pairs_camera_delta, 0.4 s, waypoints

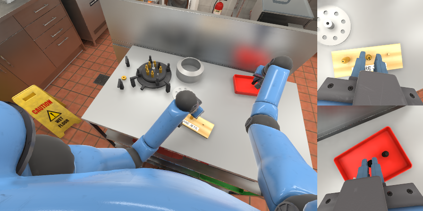R 578 -156 820, 23 9 97, 87 43 -25, 11. L 178 26 693, 37 19 91, 64 66 -39, 24. Base. Camera 1606, 0 -51 -86

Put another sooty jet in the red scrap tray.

R: position x=-2 y=-1 z=+0 rotation rx=+0.3 ry=+0.1 rz=+0.2 grip=-11 | L: position x=+0 y=+0 z=+0 | base forward=+0 left=+0 turn_left=+0.0
